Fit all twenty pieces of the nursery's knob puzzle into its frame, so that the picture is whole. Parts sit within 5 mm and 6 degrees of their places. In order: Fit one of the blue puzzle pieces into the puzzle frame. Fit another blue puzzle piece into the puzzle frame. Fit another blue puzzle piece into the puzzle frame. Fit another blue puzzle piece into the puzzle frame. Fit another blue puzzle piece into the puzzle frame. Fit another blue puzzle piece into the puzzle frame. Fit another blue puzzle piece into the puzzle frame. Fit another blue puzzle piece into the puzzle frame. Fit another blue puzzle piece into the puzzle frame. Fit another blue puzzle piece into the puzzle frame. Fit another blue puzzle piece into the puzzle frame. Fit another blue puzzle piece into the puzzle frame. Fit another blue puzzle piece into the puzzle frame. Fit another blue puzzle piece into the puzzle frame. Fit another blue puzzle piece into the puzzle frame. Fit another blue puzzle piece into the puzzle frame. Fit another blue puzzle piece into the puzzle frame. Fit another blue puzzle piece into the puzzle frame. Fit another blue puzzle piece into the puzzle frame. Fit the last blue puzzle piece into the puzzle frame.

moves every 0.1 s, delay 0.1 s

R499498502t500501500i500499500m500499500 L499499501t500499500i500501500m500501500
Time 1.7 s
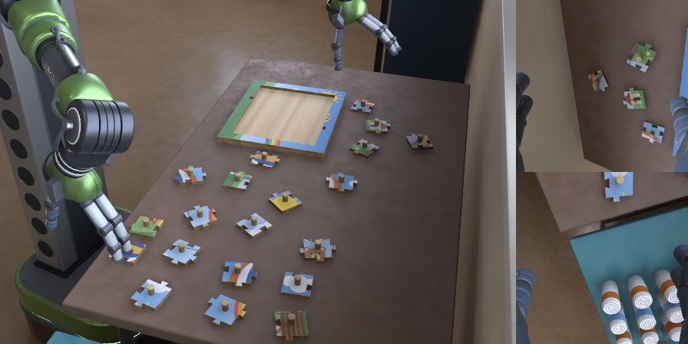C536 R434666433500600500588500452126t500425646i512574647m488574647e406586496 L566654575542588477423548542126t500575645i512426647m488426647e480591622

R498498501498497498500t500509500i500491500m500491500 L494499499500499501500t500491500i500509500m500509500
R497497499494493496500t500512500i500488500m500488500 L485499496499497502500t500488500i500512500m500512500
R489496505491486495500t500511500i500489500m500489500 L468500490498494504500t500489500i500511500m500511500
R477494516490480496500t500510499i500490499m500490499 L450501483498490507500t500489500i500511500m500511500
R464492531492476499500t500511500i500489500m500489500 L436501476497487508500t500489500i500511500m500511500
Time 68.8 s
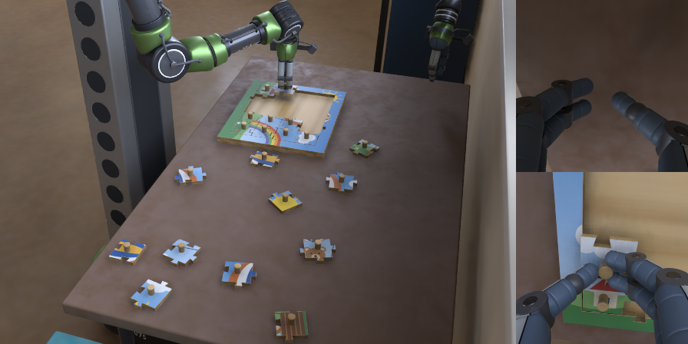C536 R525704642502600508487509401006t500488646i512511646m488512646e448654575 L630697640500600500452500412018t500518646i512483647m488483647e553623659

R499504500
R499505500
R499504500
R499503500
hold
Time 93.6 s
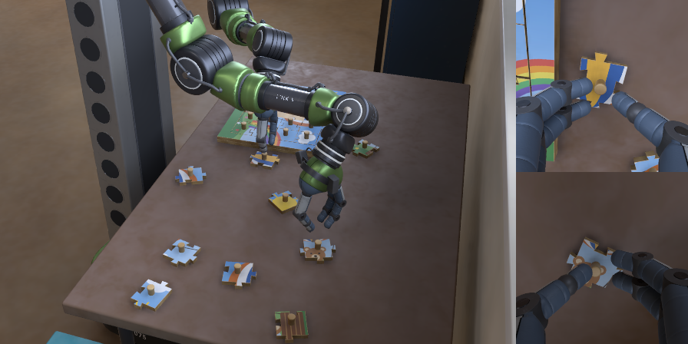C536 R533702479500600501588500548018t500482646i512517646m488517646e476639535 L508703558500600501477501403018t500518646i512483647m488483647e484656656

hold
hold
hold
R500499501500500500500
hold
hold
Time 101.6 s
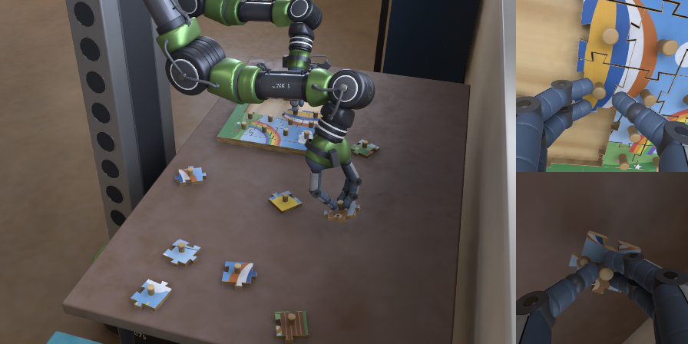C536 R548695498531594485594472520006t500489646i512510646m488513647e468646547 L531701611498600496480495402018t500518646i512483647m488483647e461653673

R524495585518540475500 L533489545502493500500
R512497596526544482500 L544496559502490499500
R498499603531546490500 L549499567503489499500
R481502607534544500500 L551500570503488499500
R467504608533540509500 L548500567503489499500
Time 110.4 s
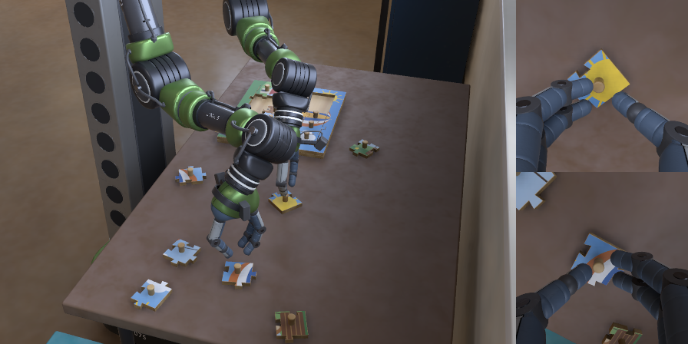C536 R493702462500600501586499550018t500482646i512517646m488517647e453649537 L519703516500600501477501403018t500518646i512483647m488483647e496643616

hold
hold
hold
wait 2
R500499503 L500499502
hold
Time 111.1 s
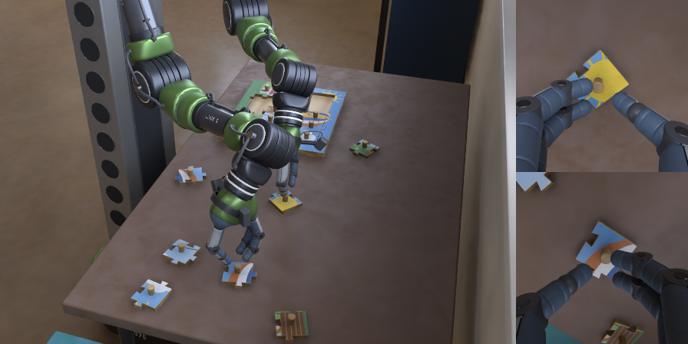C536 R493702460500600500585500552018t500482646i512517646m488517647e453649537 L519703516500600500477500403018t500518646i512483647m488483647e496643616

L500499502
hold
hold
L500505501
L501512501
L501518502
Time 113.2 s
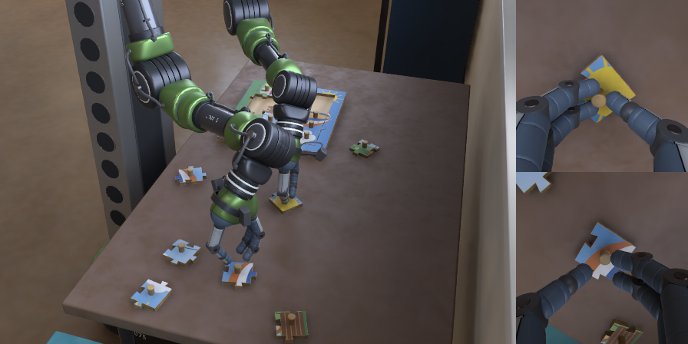C536 R493702461500600500585500552018t500482646i512517646m488517647e453649537 L519710516500600500477500403005t500512646i512489647m488490647e497643615

hold
L500488501
L500477502500501500500
L504468504500504500500
L511468508500509500500
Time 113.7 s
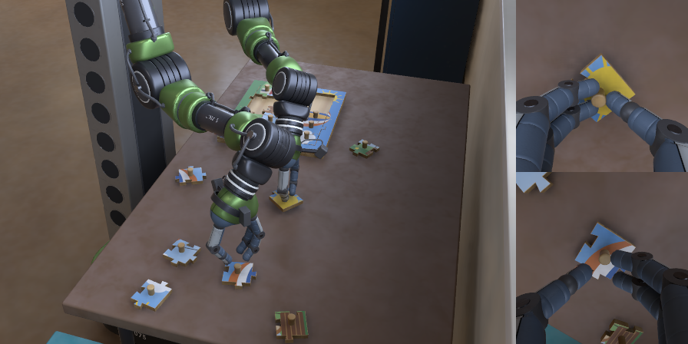C536 R493702461500600500585500552018t500482646i512517646m488517647e453649537 L519706517500600500476500403005t500512646i512489646m488490647e497643616

L526476516500520500500
L540487524500531500500
L551495532500541501500
L555499537500547501500
L554499541500550501500
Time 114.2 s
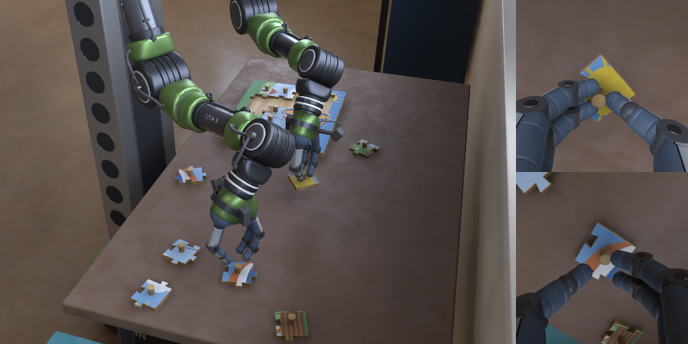C536 R493702461500600500585500552018t500482646i512517646m488517647e453649537 L533698525500600500441501419005t500512646i512489646m488490647e506641616

L550498542500551500500
L546498544500552500500
L543498543500551499500
L546497534497548494500
L551495524493544488500
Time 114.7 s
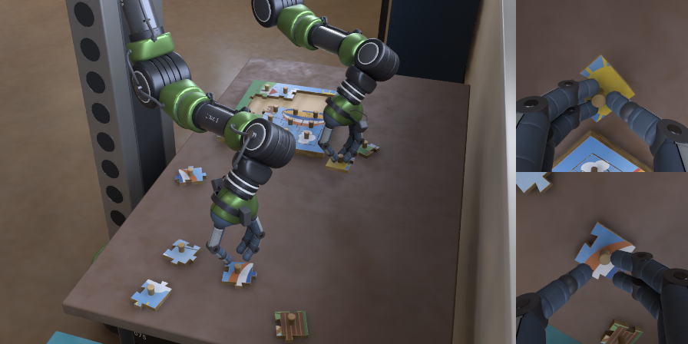C536 R493702461500600500585500552018t500482646i512517646m488517647e452649537 L554698542501600499402501480005t500512646i512489646m488490647e519634615

L556493516490544482500
L557492513489546477500
L553493518493551474500
L546494527498557473500
L534496541507562476500
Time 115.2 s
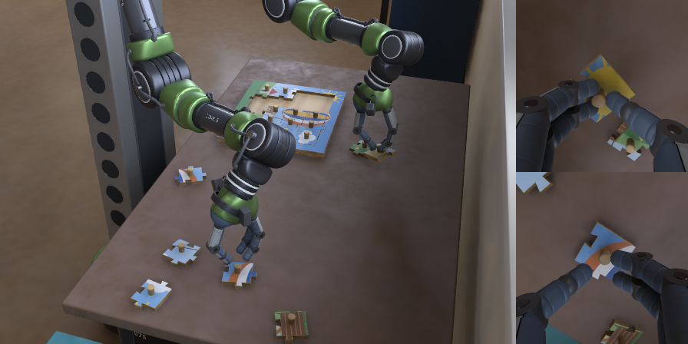C536 R493702461500600500585500552018t500482646i512517646m488517647e452649537 L578696549522595478415530544005t500512646i512489646m488490647e522635618

L522497554514564479500
L506500568521563486500
L491502578525559492500
L475504586527552500500
L461505589526546505500
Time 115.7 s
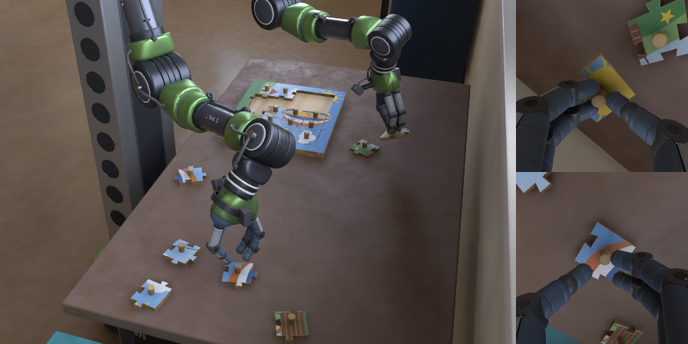C536 R493702461500600500585500552018t500482646i512517646m488517647e452649537 L584696574521595478491525596005t500512646i512489646m488490647e511646632

L450506591523541510500
L444506589519539512500
L450504582513541509500
L459502574508545505500
L466500567504548502500
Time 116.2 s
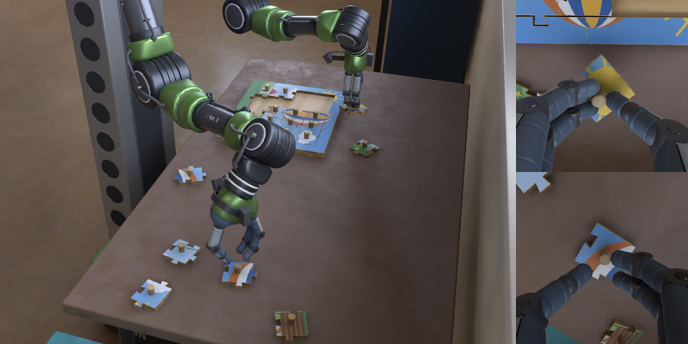C536 R493702461500600500585500552018t500482646i512517646m488517647e453649537 L564698611501600498548501588005t500512646i512489646m488490647e488655656

L469501561502547500500
L474505549501538499500
L480510535500527499500
L488514519500515499500
L494515509
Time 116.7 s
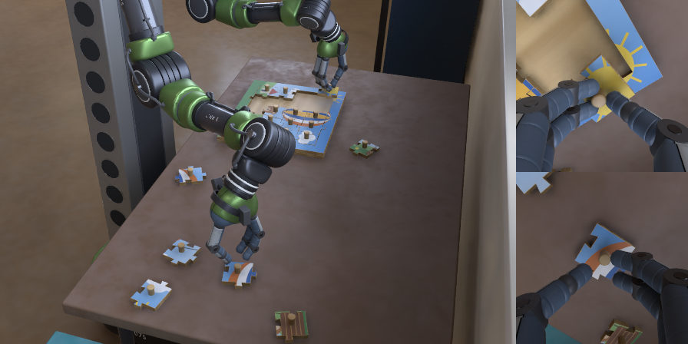C536 R493702461500600500585500552018t500482646i512517646m488517647e453649537 L553700632500600500588500548005t500512646i512489646m488490647e466654672

L498511503
hold
hold
hold
hold
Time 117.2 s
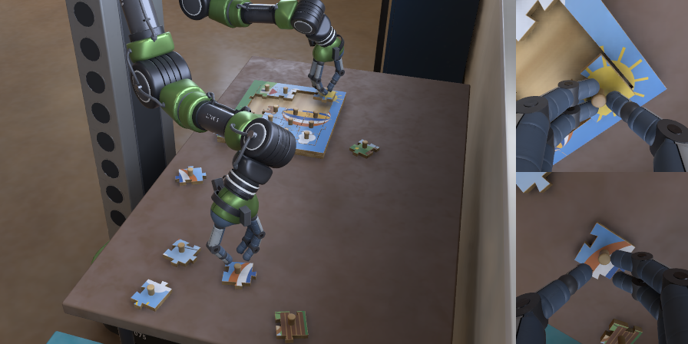C536 R493702461500600500585500552018t500482646i512517646m488517647e453649537 L553704633500600500589500545005t500512646i512489646m488490647e464653673

R499506501 L498500501501500498500
R499513501 L497500501503499497500
R500518501 L497501501
R500519501t500505500i500496500m500495500 L498502501
R500513501t500506500 L499504501
Ri500495500m500494500 L499504501
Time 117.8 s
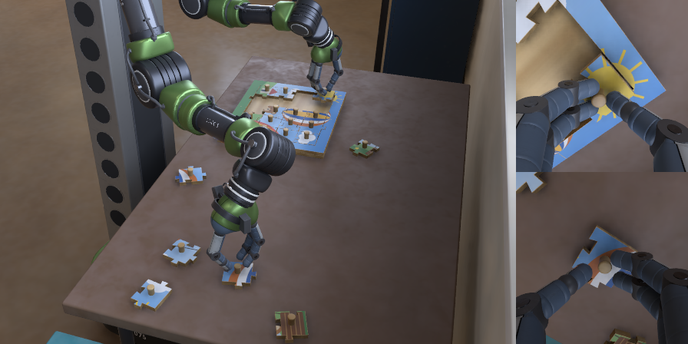C536 R493708461500600500585500552014t500484646i512515646m488515647e453649537 L552704634503600503589496546005t500512646i512489646m488490647e464653674

R499501501t500506500i500495500m500494500 L499505501
Rt500506500i500495500m500494500 L499504501
Rt500501499i500495500m500499499
Rt500502499i500500499m500498499
Ri500500499
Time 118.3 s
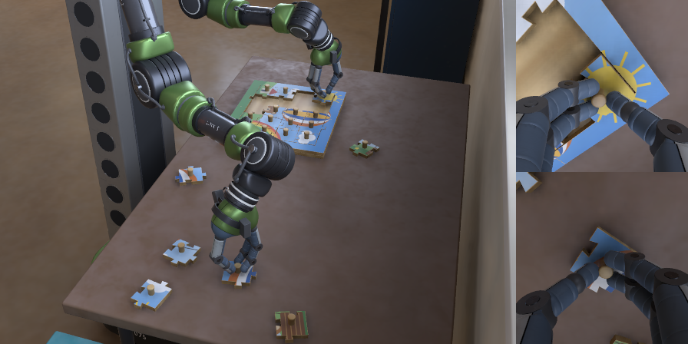C536 R493709461500600500585500552005t500488646i512510647m488511647e453649537 L552706634503600503589496546005t500512646i512489646m488490647e464653674

Ri500501499 L500500500
hold
hold
L499500501
hold
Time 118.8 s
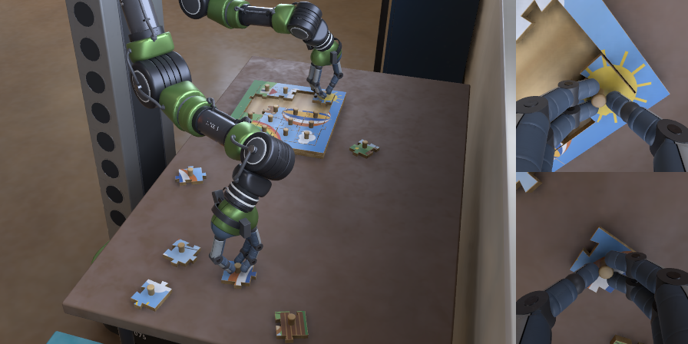C536 R493709461500600500585500552006t500489646i512512646m488512647e453649537 L552706634503600503589496546005t500512646i512489646m488490647e464653674

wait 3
L499500501
hold
hold
R500488501 L499502500501500498500
R500477502 L499503500502500497500t500499500
R501468506500502500500 L499503500m500501500
R503468514500504500500 Lt500501500i500499500m500499500
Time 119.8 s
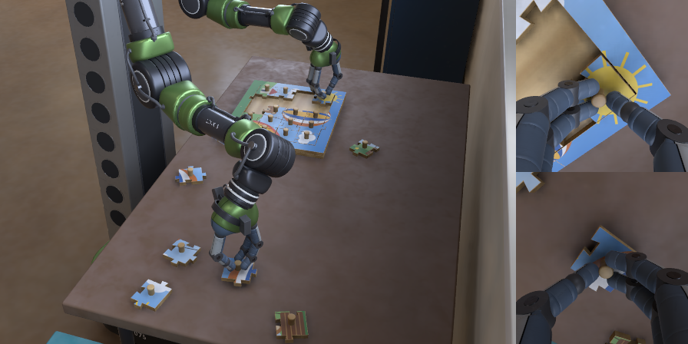C536 R493705461500600500585500552006t500489646i512512646m488512647e452649537 L552707634505600504589494546006t500512646i512489646m488490647e464653675

R509476531500509500500 L500500501t500502500i500497500m500497500
R517487546499514499500 L500497501t500504500i500496500m500496500
R531493550495514495500 L500489501t500505500i500495500m500495500
R545494546491511489500 L499479501500501500500m500494500
R556493543488509484500 L493472500500505501500m500496500
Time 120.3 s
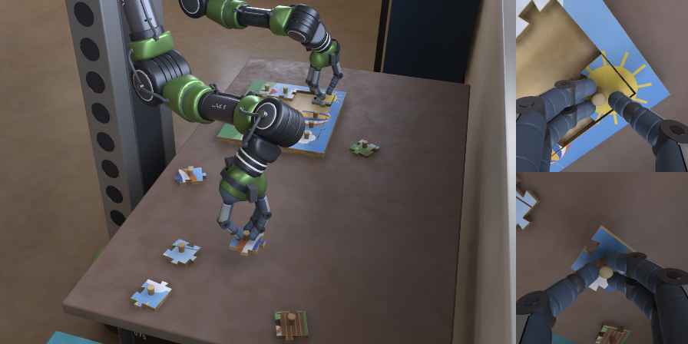C536 R500698476503600496592499539006t500489646i512512646m488512647e452651544 L552706633506600505589493546014t500516646i512485646m488486647e464653675

R562493546489509480500 L484471499500511501500
R565493552493512476500 L464479496500525502500
R567494559498515473500 L445489493500539503500m500500499
R568494569504520471500 L427496491500551504500
R567494579511525471500 L418499490499558504500
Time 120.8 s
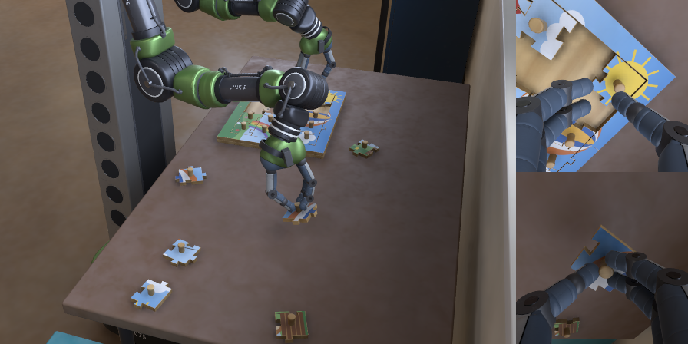C536 R528695496531593481593474524006t500489646i512512646m488512647e452652553 L539697632504600504599495515018t500518646i512483647m488483647e454647689

R561495590519531474500 L415500490499560504500
R552497599526535479500 L419500490498558504500
R538499606531538488500 L435500492498547503500
R525501609534537496500 L453500495498534503500
R509502609533534506500 L472500497499520502500
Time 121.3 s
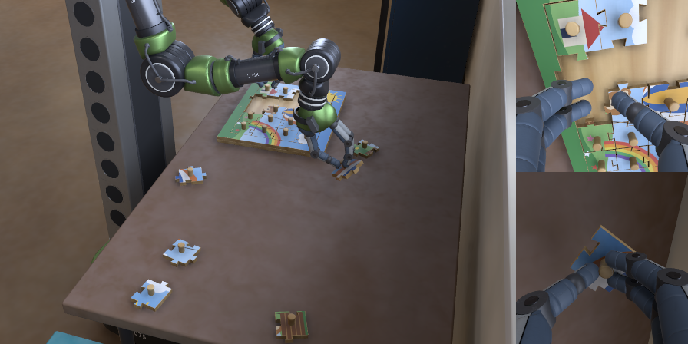C536 R552694536551585485579447469006t500489646i512512646m488512647e456652559 L507697628502600501580499440018t500518646i512483647m488483646e459633718

R497503605529530513500
R487504598523525519500
R481505591518520522500
R477505582512515523500
R476505575507512523500
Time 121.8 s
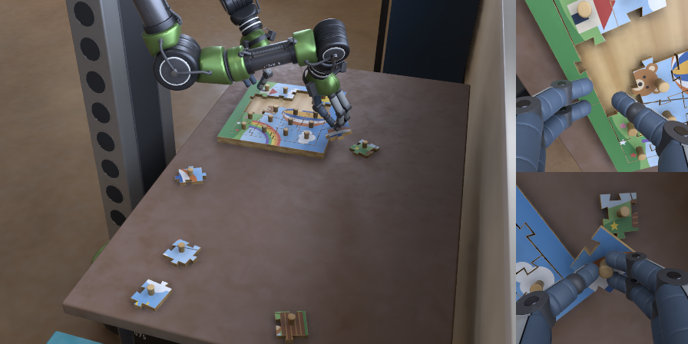C536 R550696578528596500564481426006t500489646i512512646m488511647e461651565 L503697628500600500572500431018t500518646i512483647m488483646e462632721

R478505569502510522500
R483505566499510519500
R495503566499514513500
R507502565500517507500
R513505554501516502500
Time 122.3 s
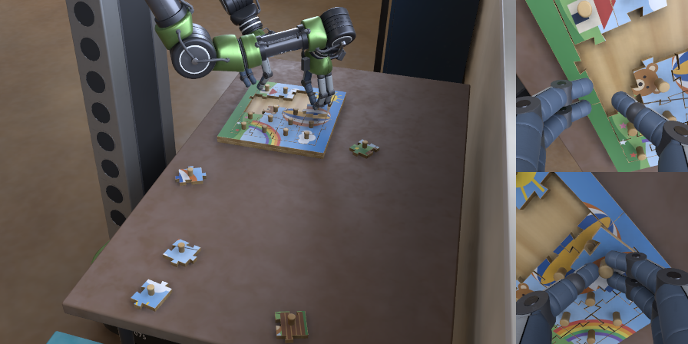C536 R543698608501600499553499415006t500489646i512512646m488511647e469647574 L503697628500600500572500431018t500518646i512483647m488483646e462632721

R511509539501512500500
R507513521
R503514509501503499500
R500510502
hold
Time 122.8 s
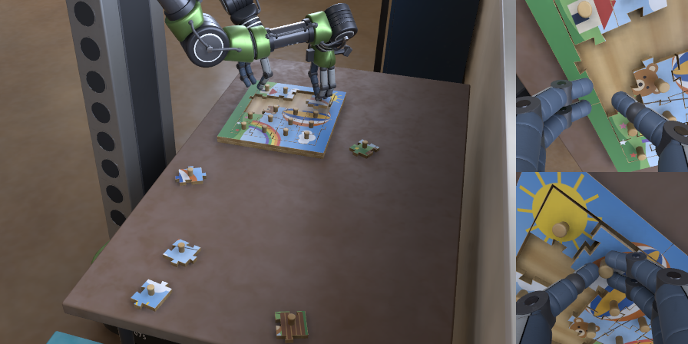C536 R547703621500600499541500409006t500489646i512512646m488511647e472645578 L503697628500600500572500431018t500518646i512483647m488483646e462632721

hold
hold
hold
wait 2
R499499498 L498499498
hold
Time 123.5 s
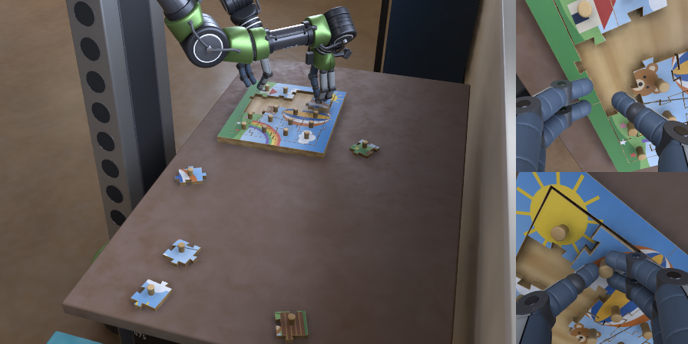C536 R547703621500600500541500409006t500489646i512512646m488511647e472645578 L502697628500600500572500431018t500518646i512483647m488483646e462632721

hold
L499500499
L499500499
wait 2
R499501499502497502500
R499503499503495504500
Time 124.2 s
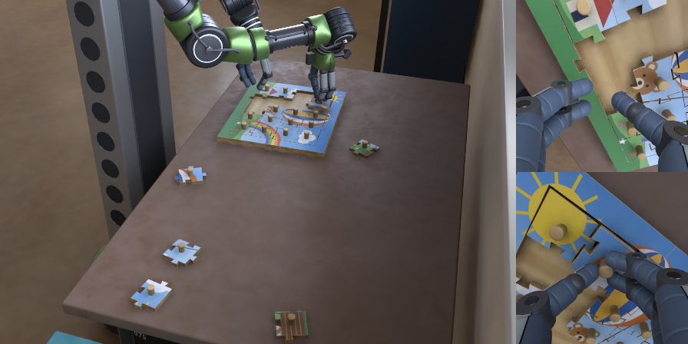C536 R547704621500600500541501409006t500489646i512512646m488511647e472645578 L502697627500600500572500431018t500518646i512483647m488483646e463632720

R500504499
R500504499
R499505499501499501500
R499504499
R498503500
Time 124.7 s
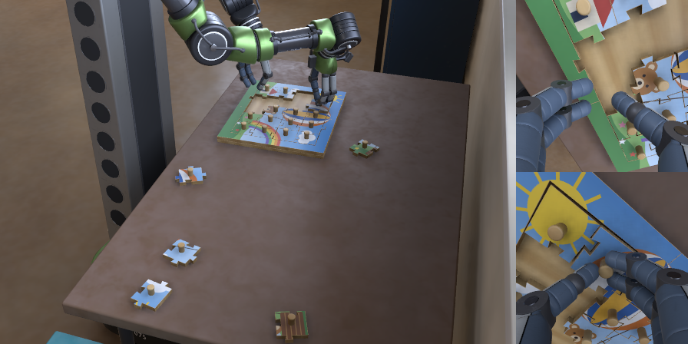C536 R547706620496600503545504411006t500489646i512512646m488511647e475643578 L502697627500600500572500431018t500518646i512483647m488483646e463632720

hold
hold
hold
R500501499500501500500
R500503499500502500500t500501499
R500503500t500501500m500499500
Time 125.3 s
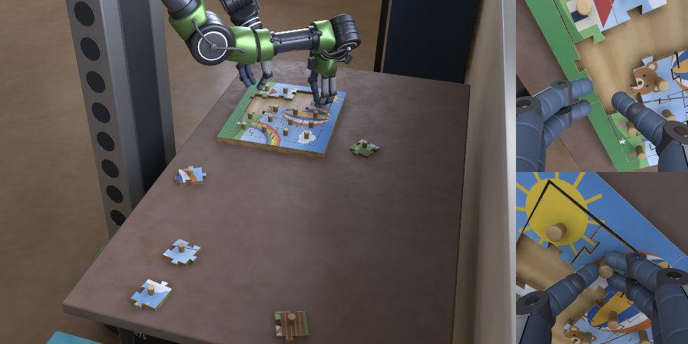C536 R547707620496600503544505410006t500489646i512512646m488511647e475643578 L502697627500600500572500431018t500518646i512483647m488483646e463632720

Rt500499500i500501500m500501500
Rt500498500i500503500m500502500
Rt500496500i500504500m500504500
Rt500495500i500505500m500505500
Rt500494500i500504500m500505500
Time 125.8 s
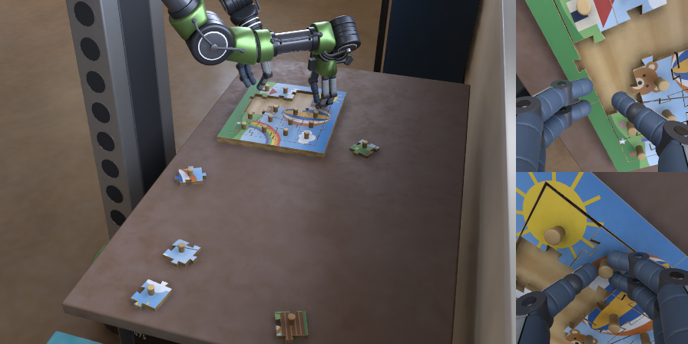C536 R547707621496600503543505410012t500485646i512515646m488515647e475643578 L502697627500600500572500431018t500518646i512483647m488483646e463632720

Ri500502500m500503499
Rt500498499
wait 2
R499499499
R499497499m500499500
R499492499
R499485499
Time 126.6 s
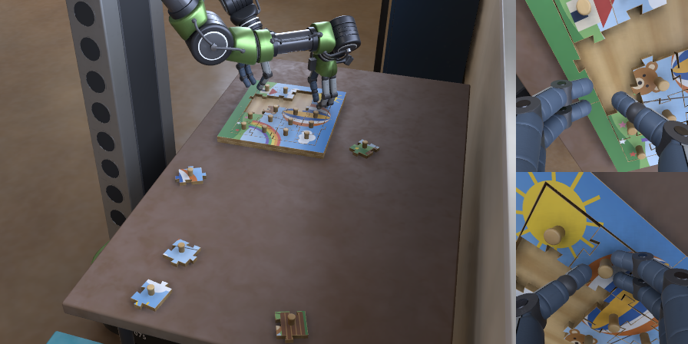C536 R547707620496600503543505410018t500482645i512517646m488517646e475643578 L502697627500600500572500431018t500518646i512483647m488483646e463632720

R498480494500498499500
R496480485500494500500
R494486466500487499500
R494492448500480498500
R506497435501479491500
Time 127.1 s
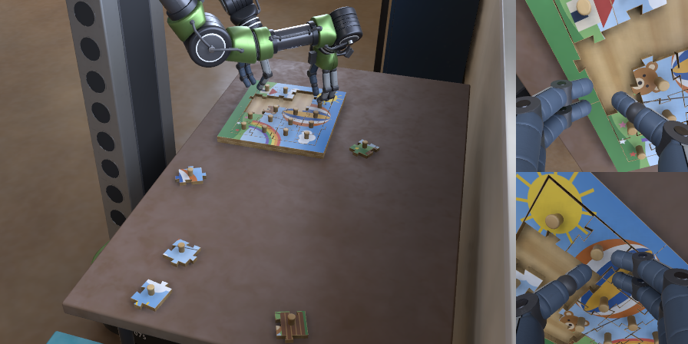C536 R546700614497600503552504414018t500482645i512517646m488517646e473645574 L502697627500600500572500431018t500518646i512483647m488483646e463632720

R522499430501480483500
R533500425499480477500
R537500420495478474500
R535499412489473474500
R529499405484467476500
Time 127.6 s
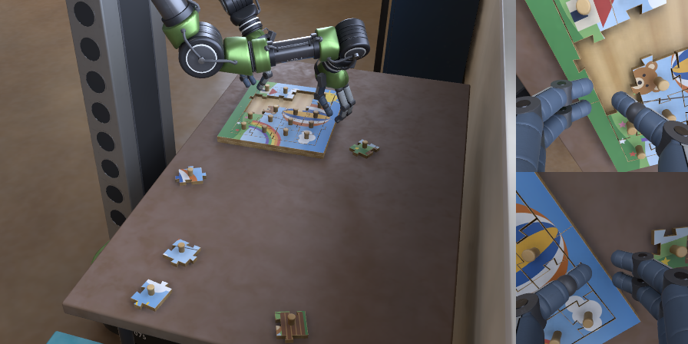C536 R557700583523597504574485435018t500482645i512517646m488517646e471646565 L502697627500600500572500431018t500518646i512483647m488483646e463632721

R518499397478460482500
R505499393474455489500
R488499392472452499500
R473499394473453508500 L498499498
R458499400478456517500 L495500491500501500500
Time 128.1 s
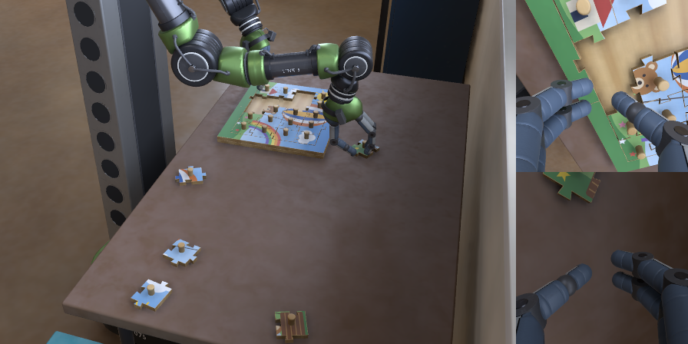C536 R562700539542591496591458497018t500482645i512517646m488517646e470647556 L502697627500600500572500431018t500518646i512483647m488483646e463632721

R448499408483461523500 L490500481500503500500
R441499418490468526500 L482501463500507500500
R438499426496473526500 L475502445500510500500
R441499433501477524500 L469502432500512500500
R447499435504478520500 L466502425500513500500
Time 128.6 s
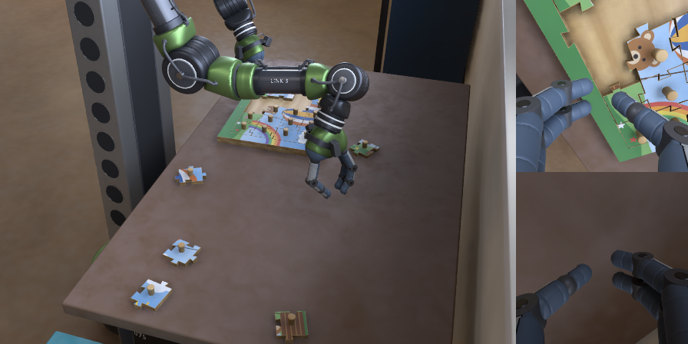C536 R539700503513599496586490550018t500482645i512517646m488517646e467647547 L497698614500600500566500425018t500518646i512483647m488483646e480642710

R460499430503475513500 L464501423500513500500
R472499423501471506500 L463502422500514500500
R482499417500468502500 L463502423499514500500
R486499416499467500500 L464502423499514501500
R487499415498466499500 L465502423499513501500
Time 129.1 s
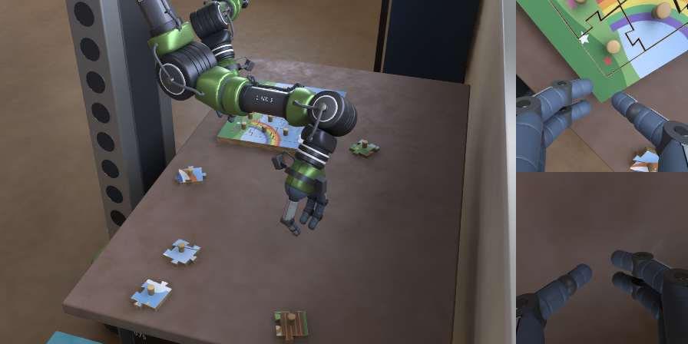C536 R524700472499600502561499579018t500482645i512517646m488517646e467644535 L481699581501600500550500414018t500518646i512483647m488483646e485654678

R488499415498466499500 L466502423500513501500
R488501417498467498500 L467504426500513500500
R489503422498469498500 L468506430499513500500
R491505438498475498500 L474507445499510500500
R494504456498482499500 L482507461499507500500
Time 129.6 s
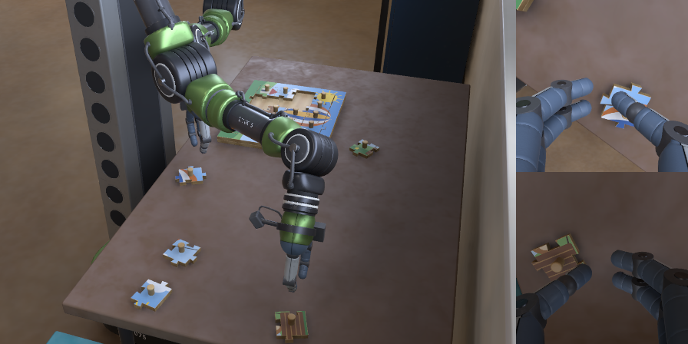C536 R518701437499600501518499598018t500482645i512517646m488517646e467635518 L467701549500600501533501406018t500518646i512483647m488483646e479655647

R498502477 L490505480
R500500491499495499500 L496502493499502501500
hold
hold
hold
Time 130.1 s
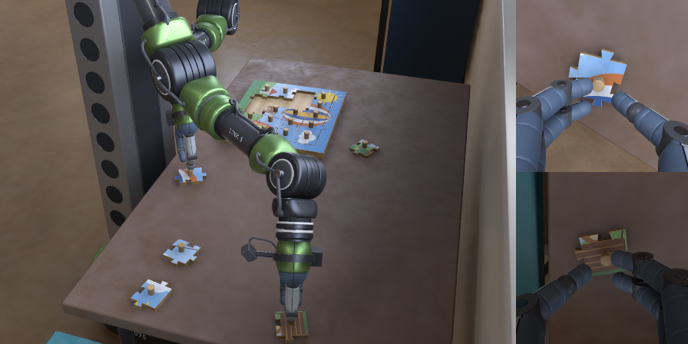C536 R517702428500600500506500600018t500482645i512517646m488517646e467632514 L464703542500600500528500404018t500518646i512483647m488483646e478654643

R500499501
hold
hold
R501498503 L500499503
R501498503
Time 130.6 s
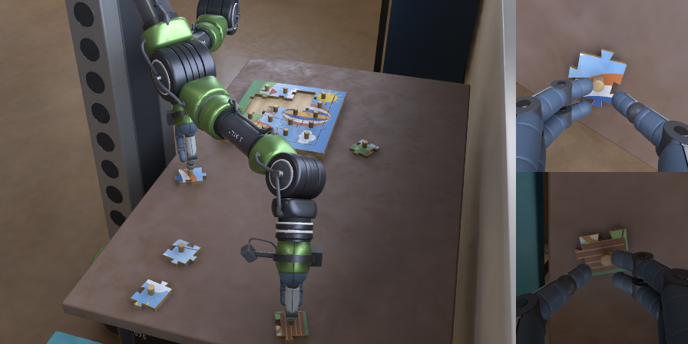C536 R517702428500600500506500600018t500482645i512517646m488517646e467633514 L464703542500600500528500404018t500518646i512483647m488483646e478654643

hold
L500500502
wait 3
L501506501
L501512501
L501518501
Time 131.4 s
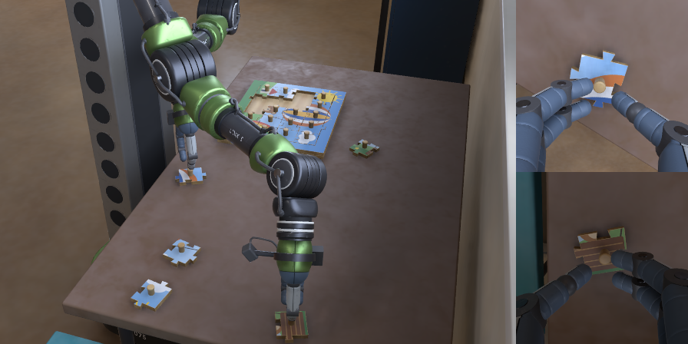C536 R518702428500600500506500600018t500482645i512517646m488517646e467633514 L464704542500600500528500404018t500518646i512483647m488483646e478654643

L500519501
L500514501
hold
hold
Lt500495500i500504500m500503500
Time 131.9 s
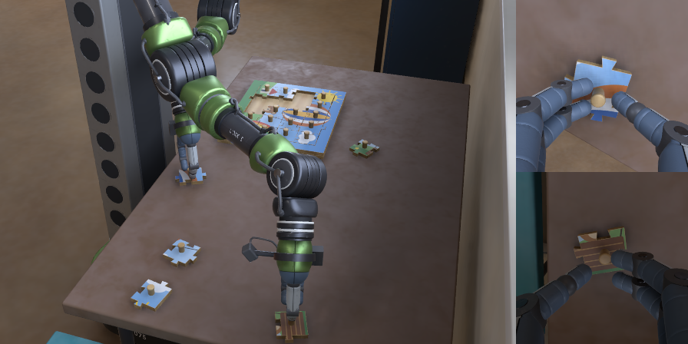C536 R518702428500600500506500600018t500482645i512517646m488517646e467633514 L464710542500600500528500404018t500518646i512483647m488483646e478654643

Lt500494500i500505500m500504500
Lm500504500
Lt500494500i500505500m500504500
Lt500494500i500505500m500504500
Lt500499500i500505500m500499500
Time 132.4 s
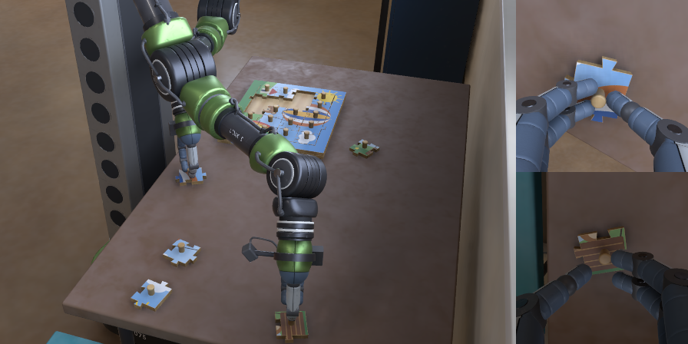C536 R518702428500600500506500600018t500482645i512517646m488517646e467633514 L464710542500600500528500404007t500511646i512488647m488487647e478654643

Lt500498499i500501500m500501500
Li500500499
Lm500502499
hold
hold
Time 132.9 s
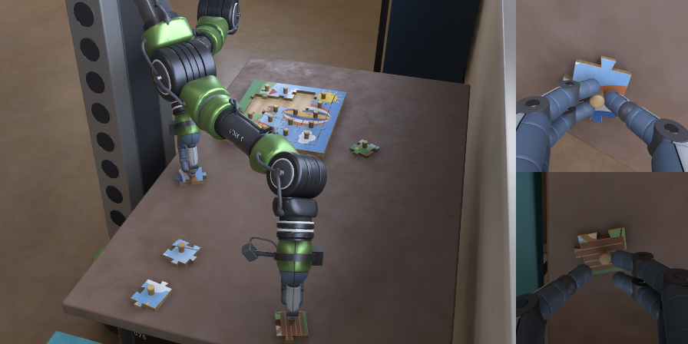C536 R518702428500600500506500600018t500482645i512517646m488517646e467633514 L464710542500600500528500404005t500510646i512489647m488487647e478654643

hold
L500488501
L500477502
L504469506500498500500
L509468512500495500500
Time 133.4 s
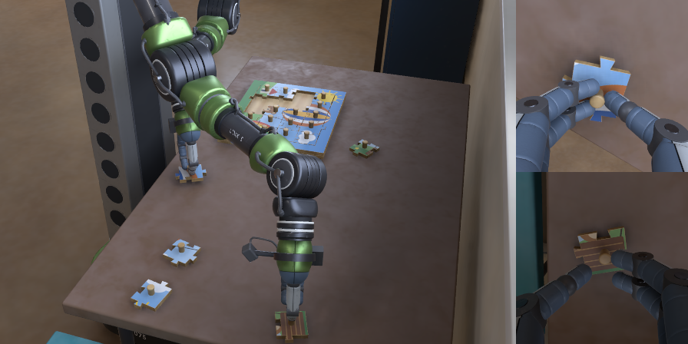C536 R518702428500600500506500600018t500482645i512517646m488517646e467633514 L465705542500600500528500404005t500510646i512489646m488487646e478654644

L522477527500490500500
L535487542500484500500
L546496556500479500500
L552499563500476499500
L555500567500474499500
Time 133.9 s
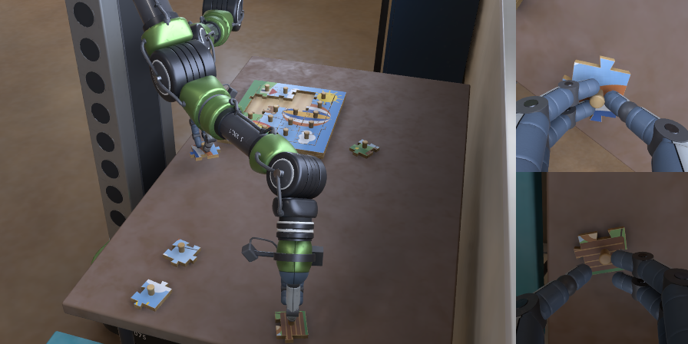C536 R518702428500600500506500600018t500482645i512517646m488517646e467633514 L477698557499600500547500412005t500510646i512489646m488487646e482656660

L556500568500474499500
L556500568501474500500
L556500567501474499500
L556500567501474499500
L556500568500473499500
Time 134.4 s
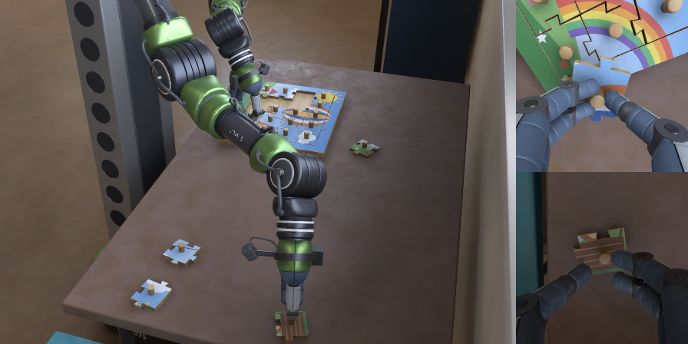C536 R518702428500600500506500600018t500482645i512517646m488517646e467632514 L504698587499600500579500438005t500510646i512489646m488487646e479653683

L556500568500473499500
L556500568500474499500
L554500566501475499500
L551501562501476499500
L541506550501481499500
